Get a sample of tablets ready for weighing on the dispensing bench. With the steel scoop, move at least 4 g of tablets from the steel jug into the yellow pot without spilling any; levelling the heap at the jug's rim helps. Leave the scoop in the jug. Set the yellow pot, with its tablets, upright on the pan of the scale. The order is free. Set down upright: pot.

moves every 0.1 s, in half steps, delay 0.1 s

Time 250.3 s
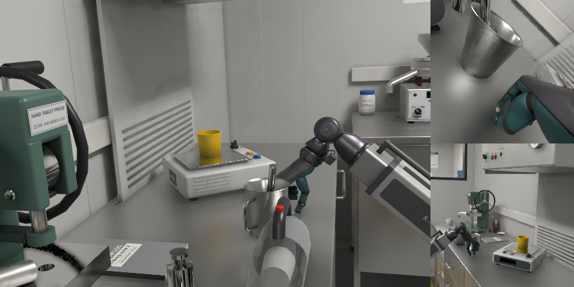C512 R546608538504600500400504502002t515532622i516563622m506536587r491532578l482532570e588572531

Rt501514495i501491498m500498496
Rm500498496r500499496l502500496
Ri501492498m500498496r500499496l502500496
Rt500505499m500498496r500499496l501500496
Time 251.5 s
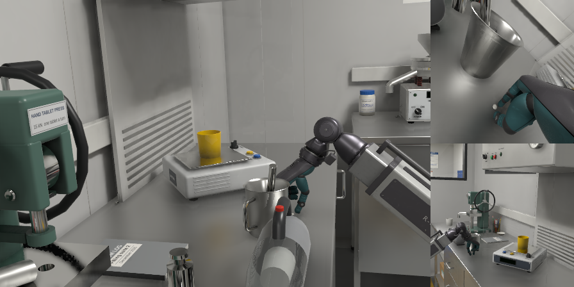C512 R546608538505600500400505502000t515533621i516560622m506536586r491531577l482532569e588572531

Ri498509501
Ri498509501
Ri498509501
hold
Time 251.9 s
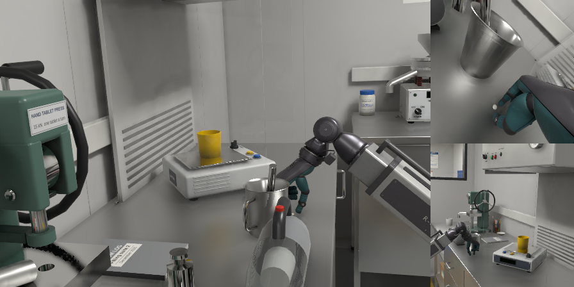C512 R546608538505600500400505502004t515530622i516562622m506536587r491532578l482532570e588571531

Rt500496501
hold
hold
Rt500497501
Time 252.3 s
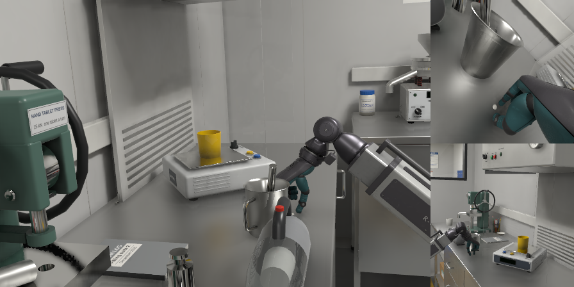C512 R546608538505600500400505502005t515530622i516563622m506536587r491532578l482532570e588571531

hold
Rt500498501
hold
Rt500499501
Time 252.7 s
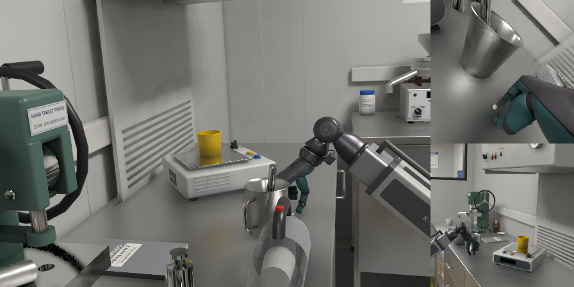C512 R546608538505600500400505502005t515530622i516564622m506536587r491532578l482532570e588571531

hold
hold
Rt500499500i499506500
Ri499505500
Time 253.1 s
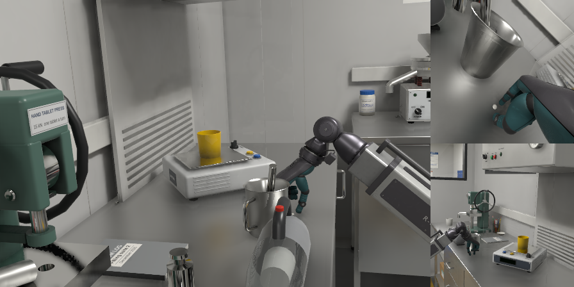C512 R546608538505600500400505502005t515530623i515565623m506536587r491532578l482532570e588571531

Rt500500501
Rt500501500i499502500
Ri500501500
Ri500498500
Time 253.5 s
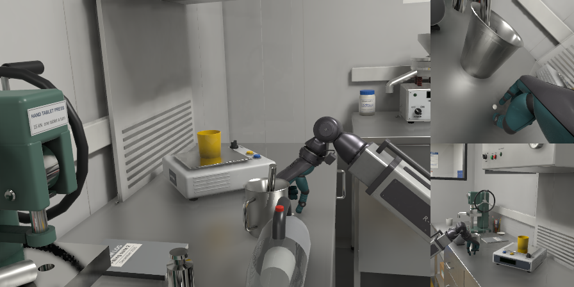C512 R546608538505600500400505502006t515531623i515566622m506536587r491532578l482532570e588571531

Rt500502500i500496500
Ri501494499
Ri500495499
hold
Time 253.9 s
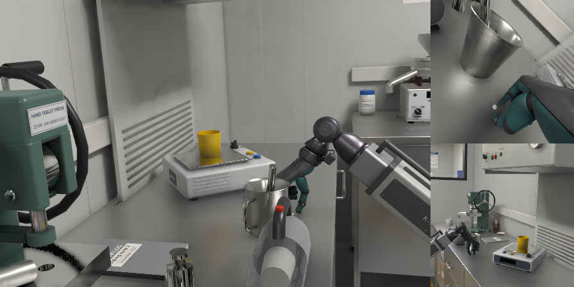C512 R546608538505600500400505502005t515530623i516563622m506536587r491532578l482532570e588571531

Rt500503499i500501500
Ri499503501
hold
hold
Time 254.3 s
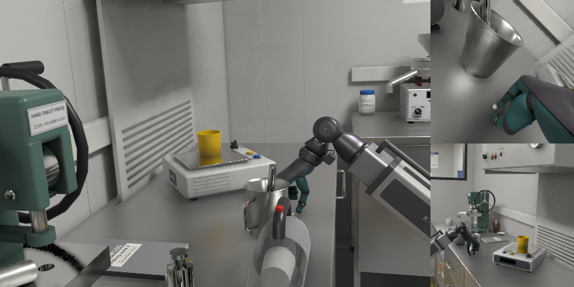C512 R546608539506600500400506502002t515531622i516560622m506536587r491532578l482532570e588571531

Rt500503500i499504501
Rt500503500i499505501
hold
Rt500503500i499505501
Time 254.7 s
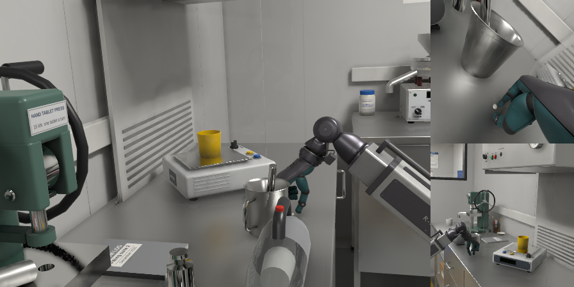C512 R546608539505600500400505502002t515531622i516561622m506536587r491532578l482532570e588571531

Ri499505501
Ri499505501
Rt500504499
Ri499505500
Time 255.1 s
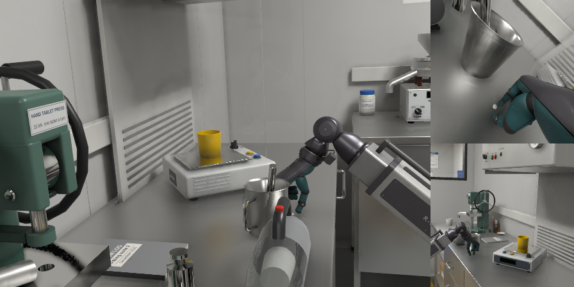C512 R546608538506600500400506502003t515532622i516562622m506536587r491532578l482532570e588571531

hold
hold
Ri499506501
Rt501500500
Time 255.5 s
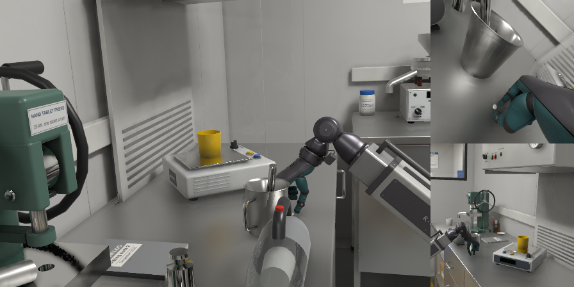C512 R546608539505600500400505502000t515535622i516562622m506536587r491532578l482532570e588571531

Rt500499500i499507501
hold
Rt500498501
Ri499508501
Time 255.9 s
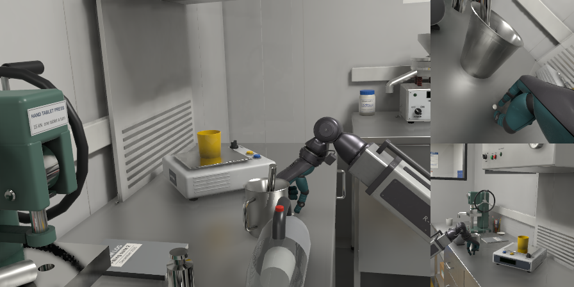C512 R546608539505600500400505502000t515534621i516562622m506536587r491532578l482532570e588572531

Rt501497501
hold
hold
Rt500496501i499509501
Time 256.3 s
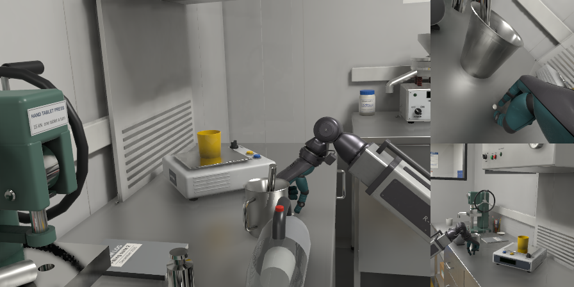C512 R546608539505600500400505502000t515534622i516562622m506536587r491532578l482532570e588572531

hold
Rt500495501
hold
hold
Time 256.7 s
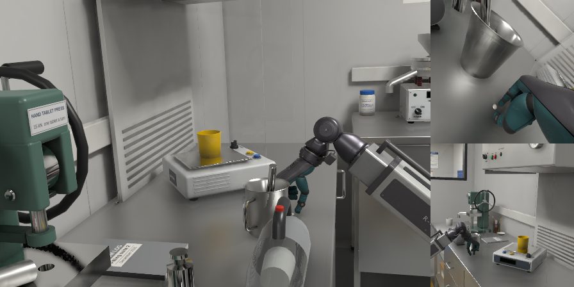C512 R546608539505600500400505502001t515533622i516562622m506536587r491532578l482532570e588572531

Ri499510501
Ri499510500
hold
Ri499509500
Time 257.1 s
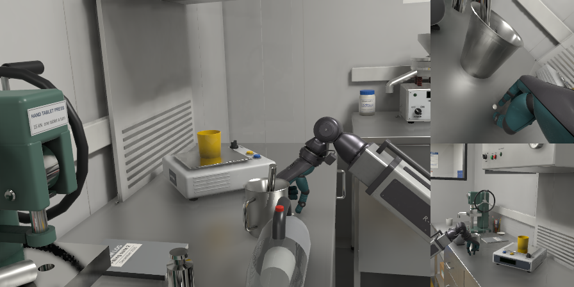C512 R546608539505600500400505502003t515532622i516563622m506536587r491532578l482532570e588571531

Ri499505501
Ri500502501
Ri500498500
Ri501496500
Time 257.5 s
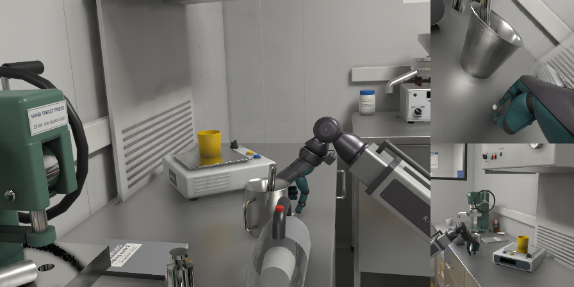C512 R546608539505600500400505502005t515531622i516565622m506536587r491532578l482532570e588571531

Ri501494499
Ri501492499
Rt499499500i501491498
Rt499499501i500496499
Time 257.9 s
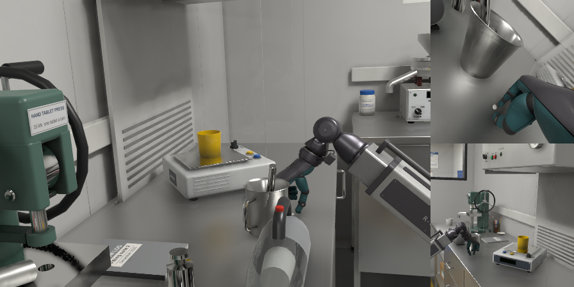C512 R546608539505600500400505502001t515531622i516558621m506536587r491532578l482532570e588571531

Ri499504501
Ri499507502
Rt499499501
Ri499504501
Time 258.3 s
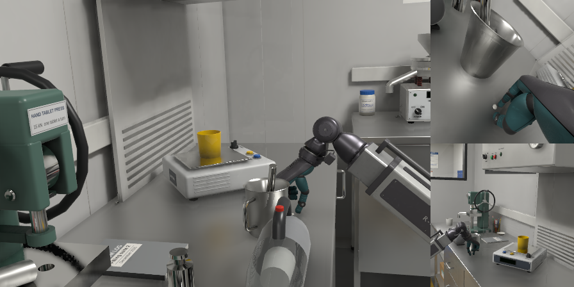C512 R546608539506600500400506502001t515532622i516560622m506536587r491532578l482532570e588571531

Ri499504501
Ri499504501
Ri499505501
hold
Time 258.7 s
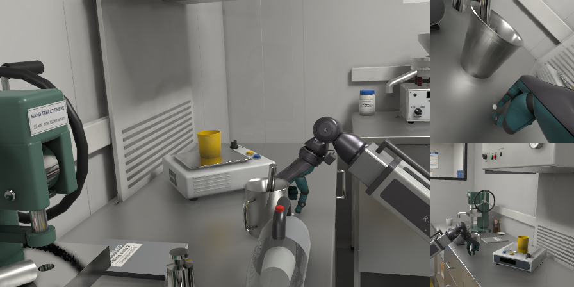C512 R546608538505600500400505502002t515532622i516561622m506536587r491532578l482532570e588571531

Ri499505501
Ri499505501
hold
Ri499506501
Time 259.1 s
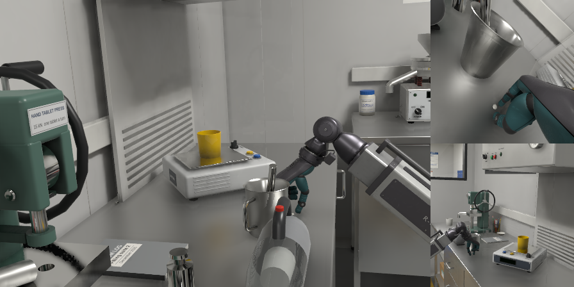C512 R546608538505600500400505502002t515532622i516562622m506536587r491532578l482532570e588571531

hold
hold
hold
R498498499
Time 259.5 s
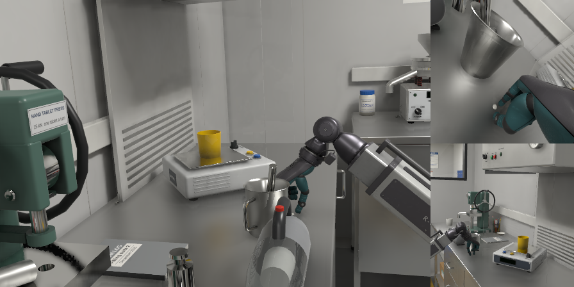C512 R546608538505600500400505502002t515532622i516562622m506536587r491532578l482532570e588571531

R498488499i499506500
R500484491499500506500t499500500i500502500
R500486485500500511500t500501500i500497500
Rt501501499
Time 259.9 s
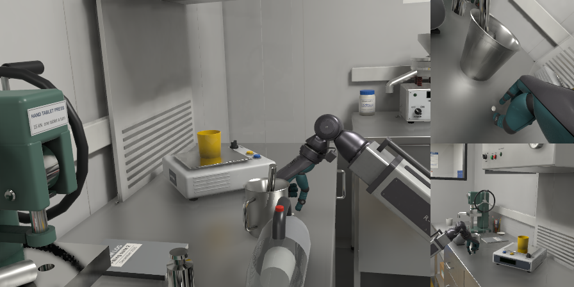C512 R546606538504600500400504502006t514531623i515568623m506536587r491532578l482532570e588570531

R500498496501500503500i501497500
Ri500498500
R498500499
hold
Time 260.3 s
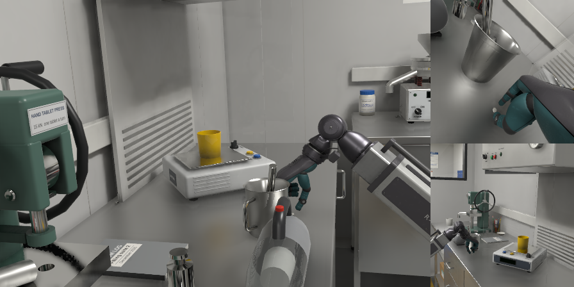C512 R546605537500600500400500502003t515532622i516564622m506536587r491532578l482532570e590570529

Rt500499500i500502500
Rt499490503i499512501
Rt499476503i499525500
Rt500465501i500533497
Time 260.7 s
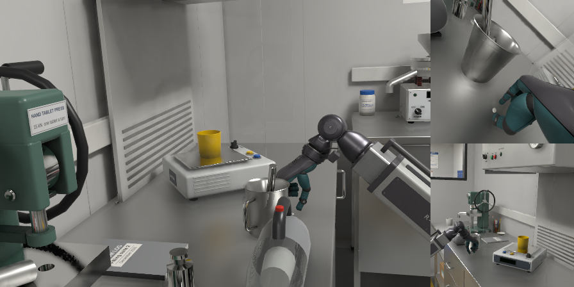C512 R546605537500600500400500502013t514526623i515571623m506536587r491532578l482532570e590570530

Rt501471498
Ri501515497
Rt500491498i500507498
Ri500504499
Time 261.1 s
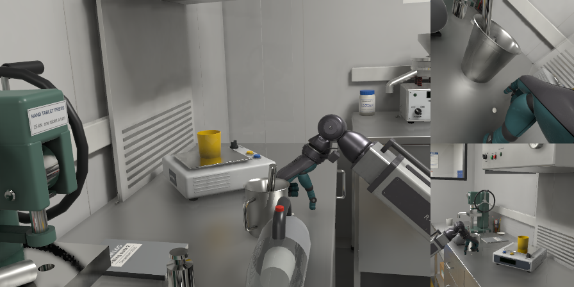C512 R546605537500600500400500502060t515494623i515601619m506536587r491532578l482532570e590570530

hold
Rt500501500i500498501
Rt500505500i500495502
Rt500508500i500492502
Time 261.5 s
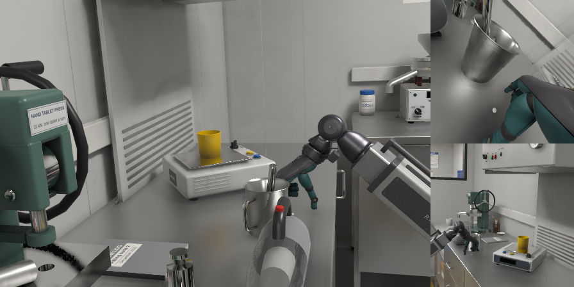C512 R546605537500600500400500502064t515490622i515603619m506536587r491532578l482532570e590570530

Rt500510500i500491503
Rt500510499i499491499
Rt500511493i499491495
Rt500511487i500491489
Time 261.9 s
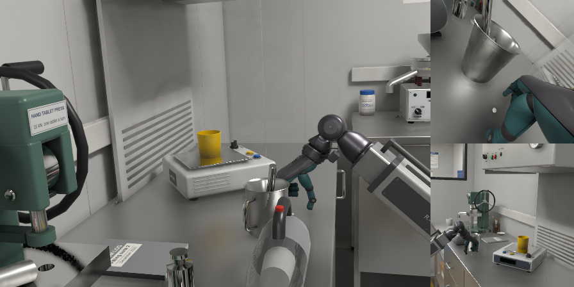C512 R546605537500600500400500502045t515503622i515590621m506536587r491532578l482532570e590570530

Rt501509487i502491486
Ri501496493
Rt501506495i501496494
Rt500502499i500498500l501500500
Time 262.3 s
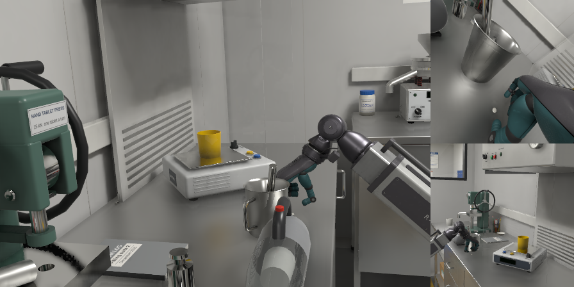C512 R546605537500600500400500502029t516514608i516581608m506536587r491532578l482532570e590570530

Rt500505499i501495498m500499497r500499497l501500498
Rt500501499i500499498m500501500r500499500l500500501
Rt500503499i500499499m500500499r500499499l501500500
Rt500499500i500501499m500501501r500500501l500500502
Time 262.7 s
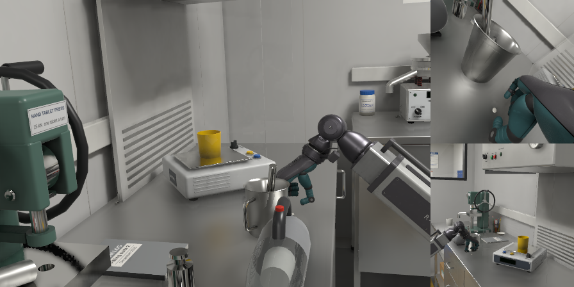C512 R546605537500600500400500502023t516519606i516577605m506536586r491531578l482532570e590570530

Rt500499500m500500501
Rt500499500
hold
hold
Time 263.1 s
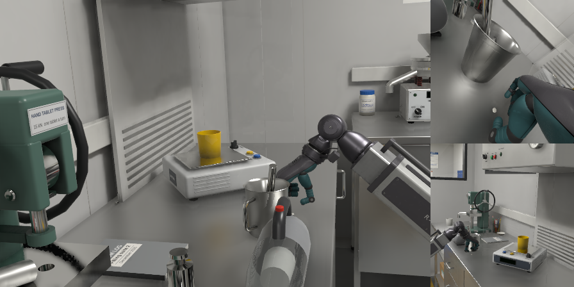C512 R546605537500600500400500502024t516518606i517578605m506536587r491531578l482532571e590570530

R498514499t500501499i500499500
R498526499t501504498i500495500
R499526497t501507498i501492500
R499518497t501509499i501490500
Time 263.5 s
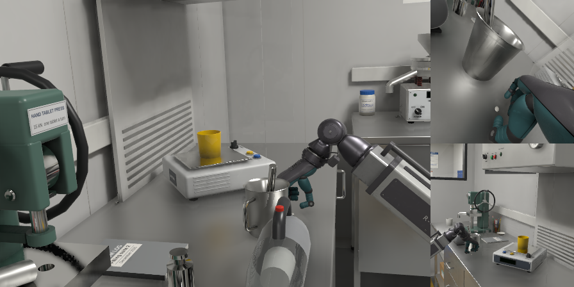C512 R546608537500600500400500502020t516521605i517575605m506536587r491531578l482532571e590573529

R498510499t500504500i500499500l501501500
Rt500502499i500498499m500499498r500500498l501500499
Rt500498500i500498500m499500500r500500499l500501500
Rt501502500i501496500m500500501
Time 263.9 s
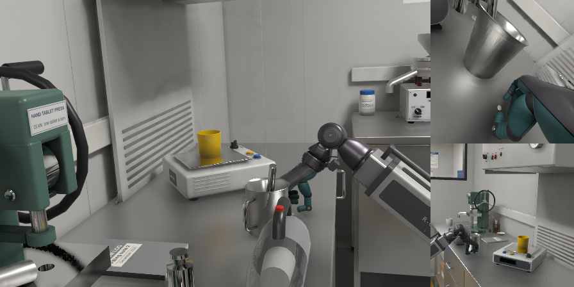C512 R546610537500600500400500502011t517527604i517570605m506536586r492531578l482532570e590575529

Rt501503500i501496500l500500501
Rt500504500i500497500
Rt500500499m500500499l501500500
Rt500503498i500495498m500499497r500499497l501500498
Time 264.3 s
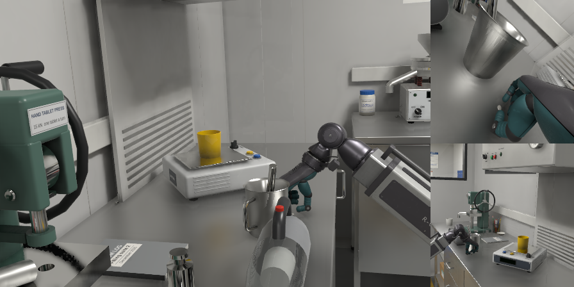C512 R546610537500600500400500502006t518530604i518565605m506536587r492531578l481532571e590575529

Rt500499500i500499500m500501500r499500500l501500500
Rt500500501m500501501
Rt500500501i500502501r500500501
hold
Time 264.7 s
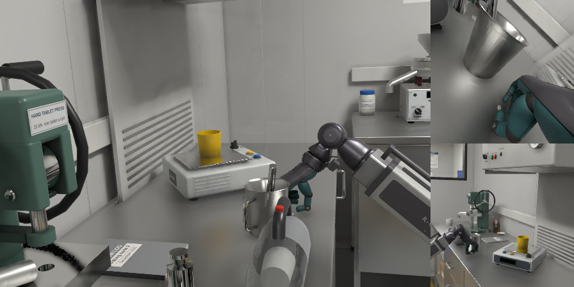C512 R546610537500600500400500502005t518530604i518563605m507536586r491531578l482532570e590575529

Rt500501500i500501500
hold
hold
hold
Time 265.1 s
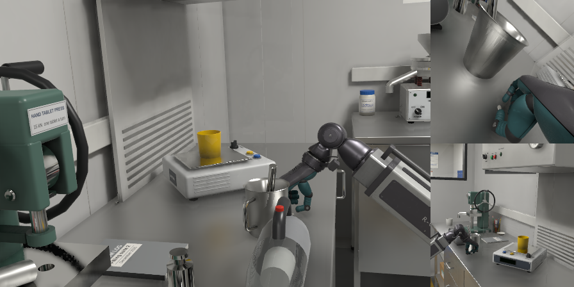C512 R546610537500600500400500502005t518531604i518565605m507537587r491531578l482532570e590575529

hold
hold
hold
hold
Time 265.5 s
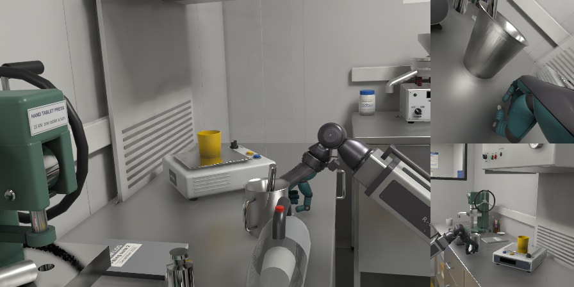C512 R546610537500600500400500502005t518531604i518565605m507537587r491531578l482532570e590575529

hold
hold
hold
hold
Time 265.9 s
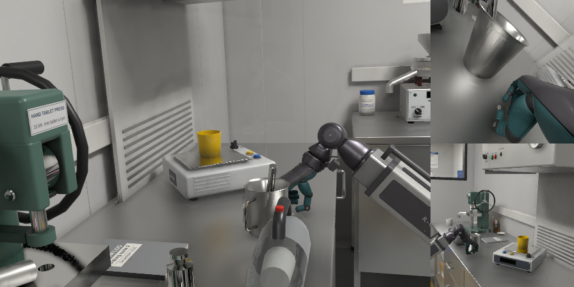C512 R546610537500600500400500502005t518531604i518565605m507537587r491531578l482532570e590575529

R501504498499500506500t500502500i500498500
R503506499500500511500i500499500
R503506499500500509500t500503499i500497499m500499499r500500498
R500504500t500501500i500499500m499500500r500500499
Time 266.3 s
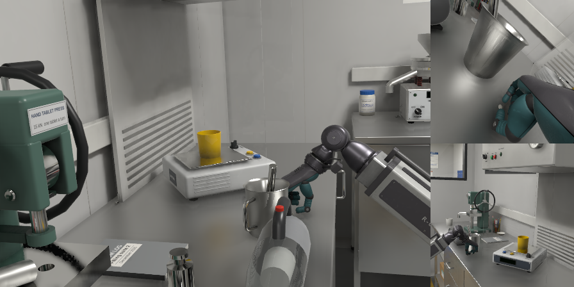C512 R546611537495600500400495502003t518533604i518563605m507537587r491531578l482532570e593577529

R498504499
Rt500502499i500497498m500500499r500500499l501500500
R498500499t500500501i500499500m500500501r499500500l500501501
Rt500500499i500499500r499500500
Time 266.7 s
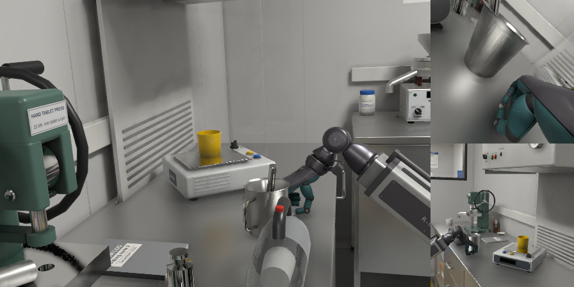C512 R546612537495600500400495502000t518535603i519561604m506536586r491531578l482532570e593578529

Rt501503498i501496498m500499498r500499498l501500499
Rt500500499i500499500m500501500r501500500l501500500
Rt500503500i500497499m500500499r501500498l501500499
Rt499499502i499502501m500501501r500500501l500501501
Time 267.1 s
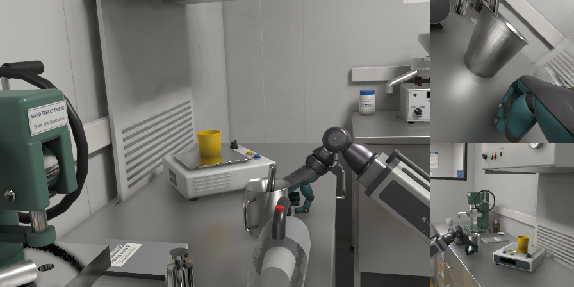C512 R546611537495600500400495502000t518536602i519559603m506536586r492531578l482532570e593578529

Rm500500501
Rt500499501i500502501l500500501
hold
Rr500500499
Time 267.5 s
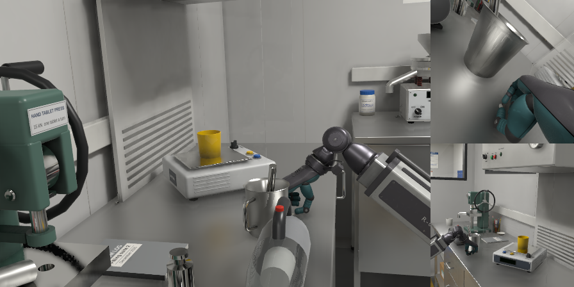C512 R546611537495600500400495502000t517535604i519561604m506536587r491531579l482532570e593578529

hold
hold
hold
hold
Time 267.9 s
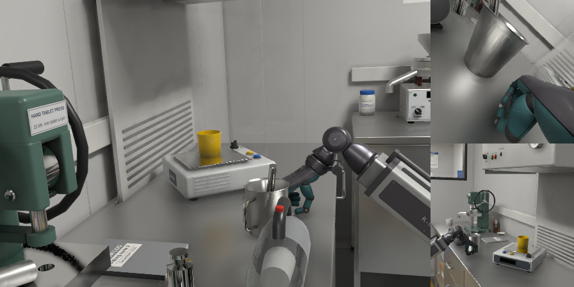C512 R546611537495600500400495502000t518535604i519561604m506536587r491531578l482532570e593578529

hold
hold
hold
hold
R497502497t500502500i500498500
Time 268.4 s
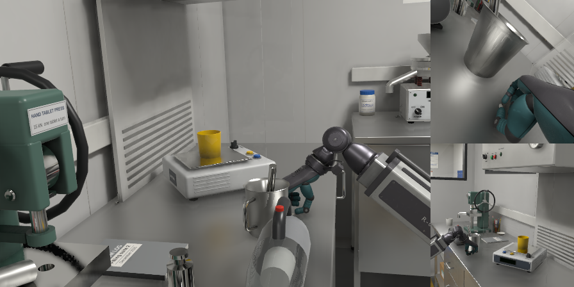C512 R546611537495600500400495502000t518535604i519561604m506536587r491531578l482532570e593578529

Rt500501499i500499499
Rt500504498i500496498m500499498r500500498l501500499
Rt500502500i500498499m500501500r500500499l501500501
Rt500501499m500501500l501500500
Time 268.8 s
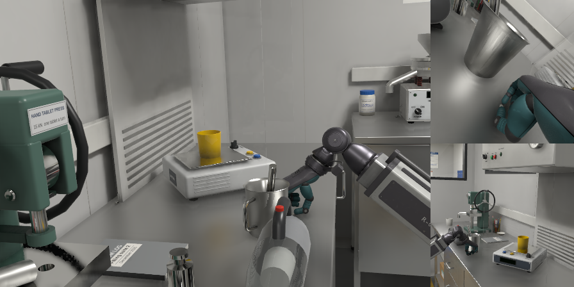C512 R546612537495600500400495502000t518537603i519559603m506536586r491531578l482532570e593578529

Rt501503498i501496498m500499497r500499497l501500498
Rt500500501i500500501m500500501r500500501l500501501
Rt500501500i500498499m500500501r499500500l500500501
Rt499499501i499501501r500500501
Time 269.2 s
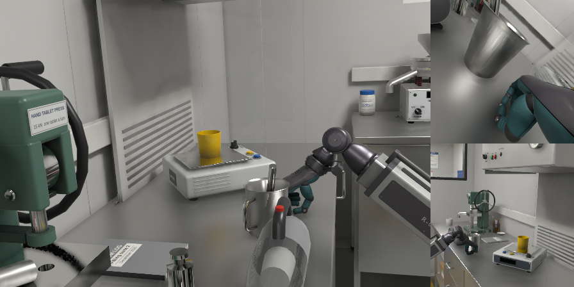C512 R546612537495600500400495502000t518540602i520556602m506536585r492531577l482532569e593578529

Rl500500501
Ri500501501m500500501
hold
hold
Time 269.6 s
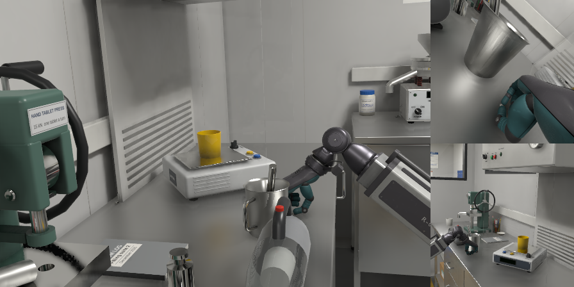C512 R546612537495600500400495502000t517539603i519557603m506536586r492531578l481532570e593578529

hold
hold
hold
hold
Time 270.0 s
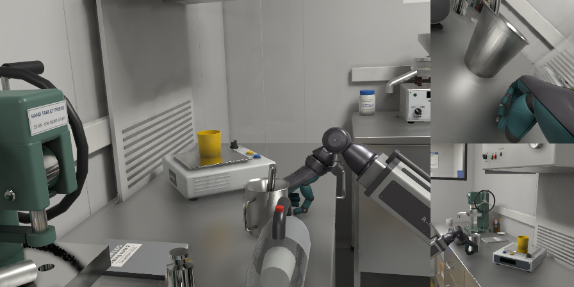C512 R546612537495600500400495502000t517539604i519557604m506536587r492531578l481532570e593578529

hold
hold
hold
hold
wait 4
